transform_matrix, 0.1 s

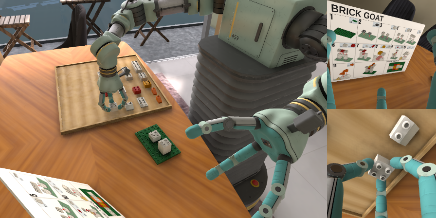R 561 -154 780, 0 0 -100, 8 100 0, 31, tips 0 -22 146, 21 12 146, -21 12 146. L 539 398 1049, 92 -2 -39, 30 -57 76, 142, tips 0 82 147, 71 -41 147, -71 -41 147. Base. Camera 718 524 1345, -38 -66 -65, -88 47 4
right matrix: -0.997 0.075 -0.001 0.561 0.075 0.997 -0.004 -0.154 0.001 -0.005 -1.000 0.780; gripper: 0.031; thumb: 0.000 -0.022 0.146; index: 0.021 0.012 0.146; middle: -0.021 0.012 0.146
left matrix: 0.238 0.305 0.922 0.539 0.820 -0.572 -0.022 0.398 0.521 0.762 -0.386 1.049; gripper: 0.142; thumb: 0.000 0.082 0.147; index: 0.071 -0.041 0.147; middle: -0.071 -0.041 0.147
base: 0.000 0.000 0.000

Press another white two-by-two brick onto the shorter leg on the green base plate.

right matrix: -0.998 0.057 -0.002 0.548 0.057 0.998 -0.005 -0.121 0.001 -0.005 -1.000 0.810; gripper: 0.016; thumb: 0.000 -0.010 0.141; index: 0.005 0.003 0.137; middle: -0.004 0.003 0.138
left matrix: 0.238 0.305 0.922 0.539 0.820 -0.572 -0.022 0.398 0.520 0.762 -0.386 1.049
